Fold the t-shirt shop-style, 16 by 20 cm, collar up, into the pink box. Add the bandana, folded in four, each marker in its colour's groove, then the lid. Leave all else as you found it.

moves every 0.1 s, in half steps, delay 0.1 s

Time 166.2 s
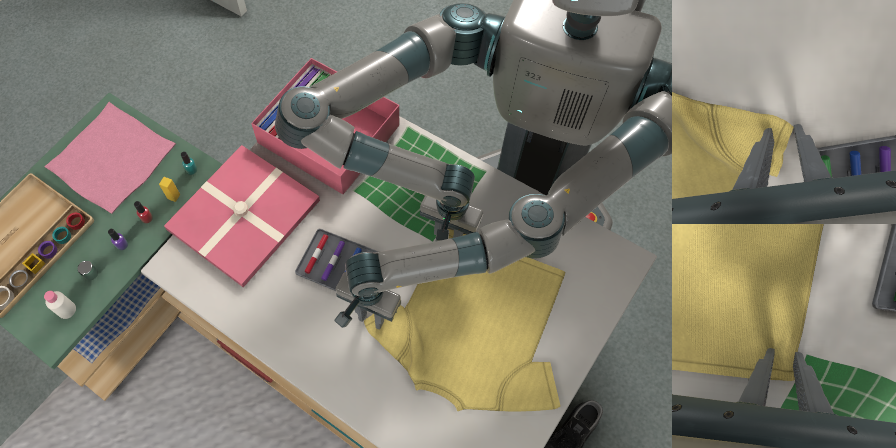C564 R537885424500600500411500546031e462793456 L491885378500600500411500546031e573812398

hold
R502502500
R502502500500500500494 L502500501500500500494
R504502499 L504502501
R506502499500500502495 L508502500500500502490
R508502498 L510500500
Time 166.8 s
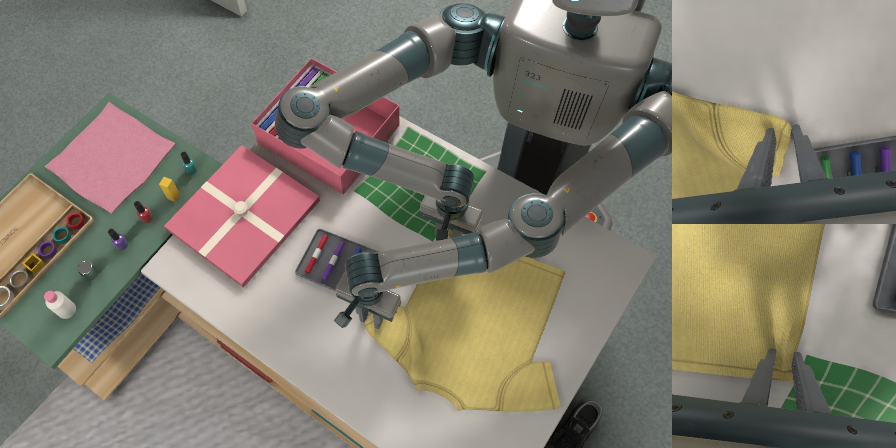C564 R537885424501600499411501546020e462793455 L491885378501600500411501546019e573812398

R508502498500500502495 L512500497500500502496
R510502498e506500490 L512502497
R508502498500500500495e506496492 L510502498500500500495
R508502498e506500492 L510502498
R507502496500502500497 L510502498500500500497
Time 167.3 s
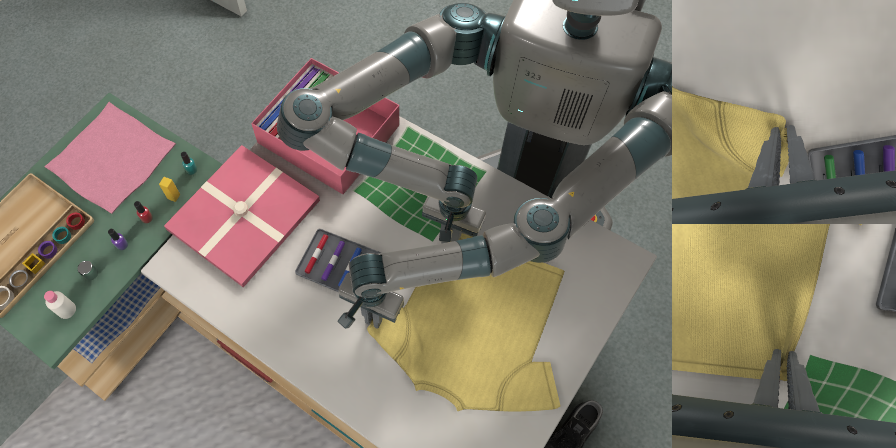C564 R538885424500600500411500546010e464792453 L492885377500600500411500546011e576812396

R509502496 L512500497
R509502496500500500495 L510502498500500500495
L510502498
R506502499 L508502498
hold
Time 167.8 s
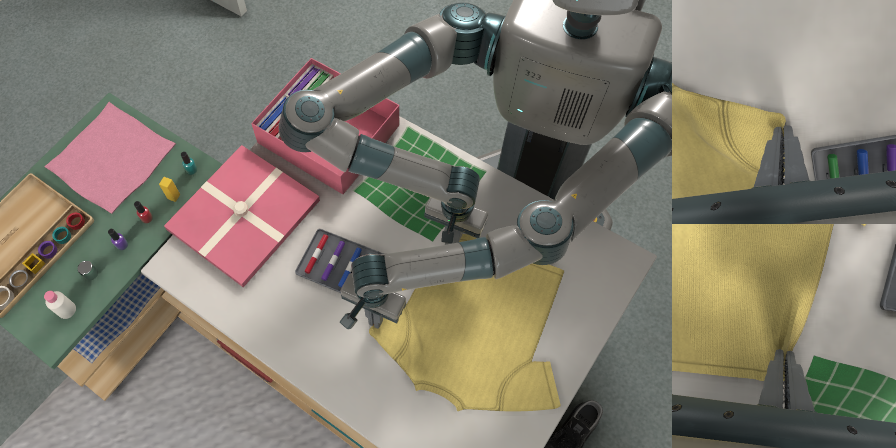C564 R540885423500600500411500546003e465792452 L493885377500600500411500547003e577812394

hold
hold
hold
R504496499 L506486499
R504490499 L508470498
R506484499 L512456497
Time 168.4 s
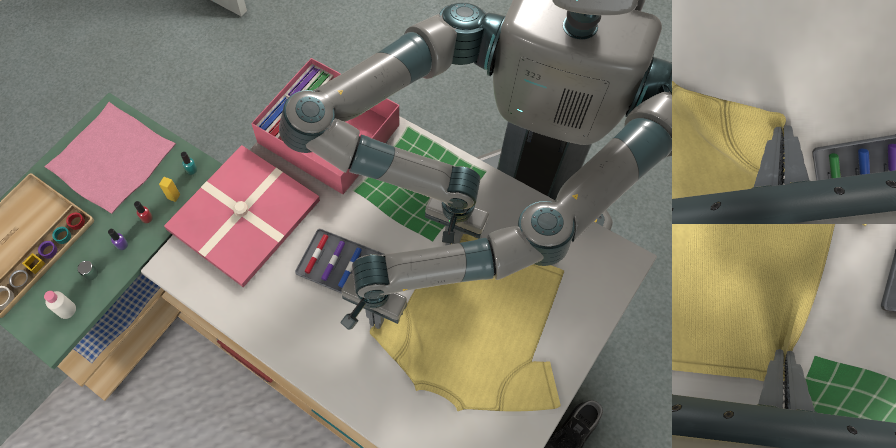C564 R540885423500600500411500546003e465792452 L494884376500600500411500546003e577811394

R506482501 L516452496
R506482501 L519454495
R508484498 L522456491
R508484498503500505500 L526460490503500505500
R510484498507502511500 L532460486505500511500
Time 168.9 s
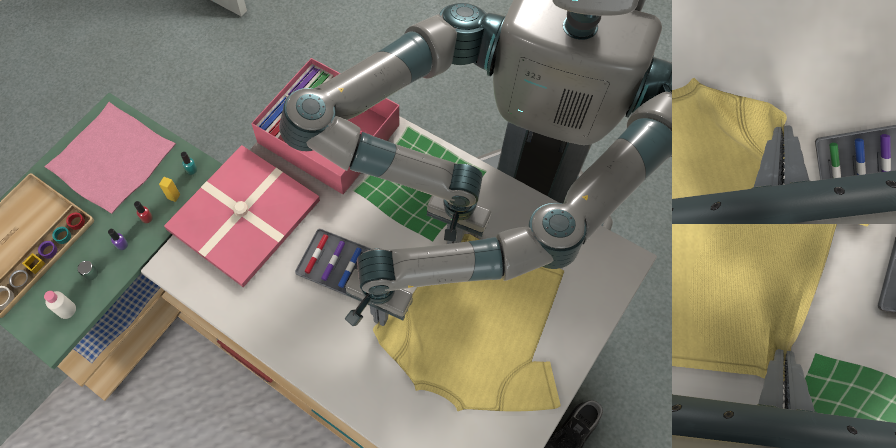C564 R541881422500600500411500546003e466790451 L497875375500600500411500547003e582806389

R512484497508502515500 L538462485508500515500e564486442
R513484495508500517500 L541462484510500516500e573484442
R514486497508500517500 L543466482510500516500e571494444
R514488497508500517500 L543468482510500516500e574500448
R514488497508500517500 L546472479508500517500e578504449
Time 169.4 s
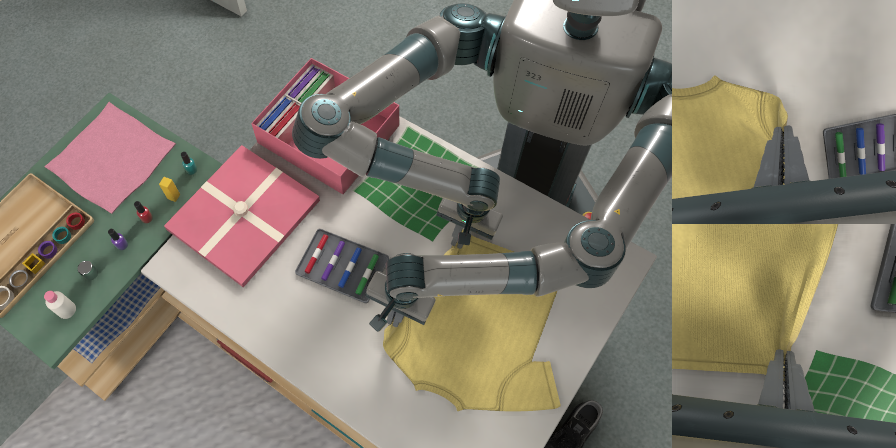C564 R543878421489599505412488546003e475785443 L505867371489599505412487546003e597803377

R515490494508500517500 L550478478510500516500e583510452
R515488494508500517500 L552478477510500516500
R517490494508500517500 L554480477510500516500
R517492494508500517500 L554484477508500517500
R515494494508500517500 L556488475508500517500
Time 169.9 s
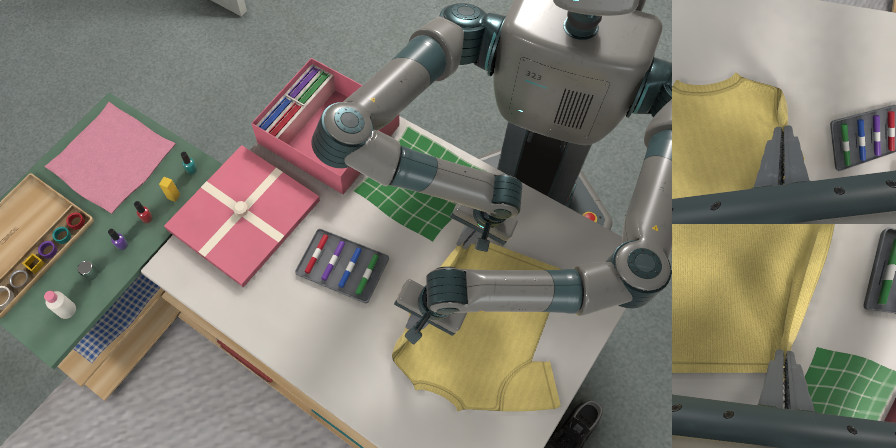C564 R546877420477597511414475545003e485782435 L515864366477597511414474545003e615805367

R515494494508500517500 L556492475510500516500
R516496496508500517500 L556496475510500516500
R517496494508500517500 L554500475510500516500
R516498496508500517500 L554502475508500517500e579524479
R515498494508500517500e558498468 L552506477508500517500e576528484
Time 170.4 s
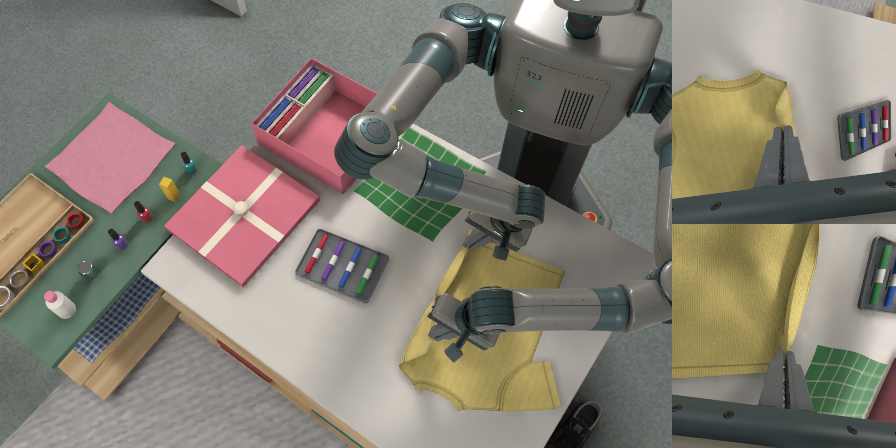C564 R549876419466593517418462543003e496781428 L526863360466592517418462543003e633811361

R514500497508500517500e557498470 L550510478508500515500
R513502495508500517500 L548512478508500517500
R512504497508500517500 L546516479508500517500
R512504497508500517500 L543520482510500516500
R512504497508500517500 L539522483510500516500
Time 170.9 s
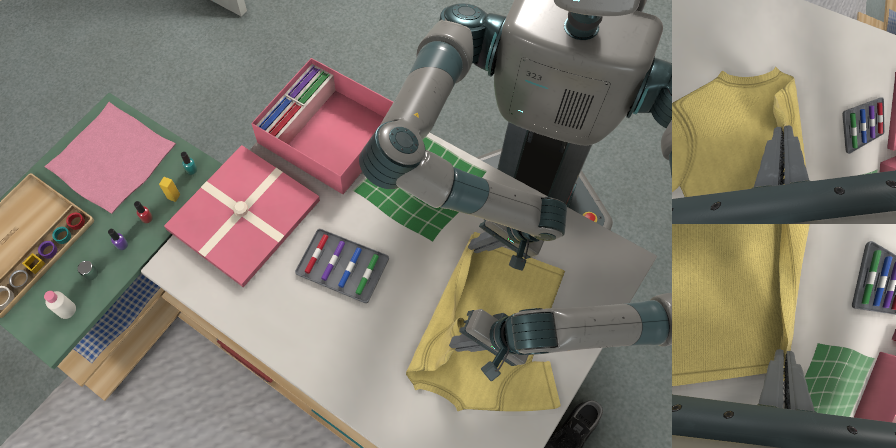C564 R552877417455587522423450540003e508781422 L537866356455587522423450540003e649818359

R510506498508500517500 L536526485508500517500
R508508498508500517500 L534528486508500517500
R508508498508500517500 L530530489508500517500
R506510499508500517500 L524532490508500517500
R504510499508500517500 L520536491508500515500
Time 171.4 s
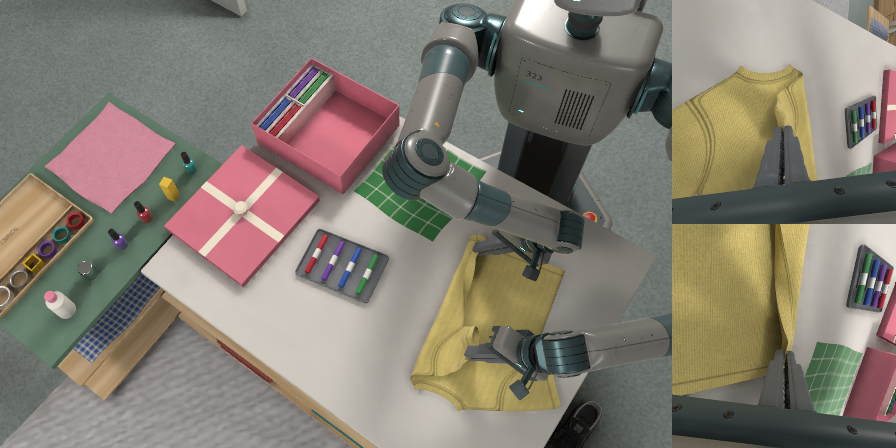C564 R554879417446579527430439537003e518784417 L544872352445579527430439537003e661827360

R504510501506500515500 L515536494508500515500
R502512501505500511500 L511538495
R500512502 L508536498
L504526501500500502500
hold
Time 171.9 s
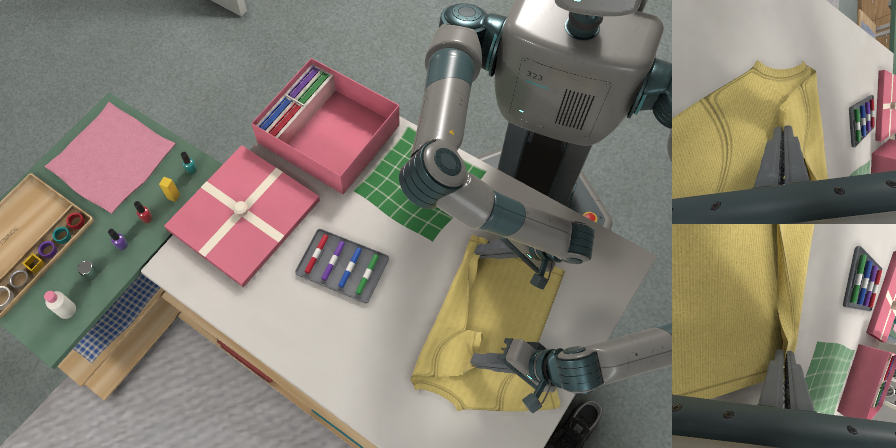C564 R554881416440574530434433535003e524788415 L546880351440575530434433535003e665835362

hold
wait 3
L499498502
R497498503 L495498503
hold
hold
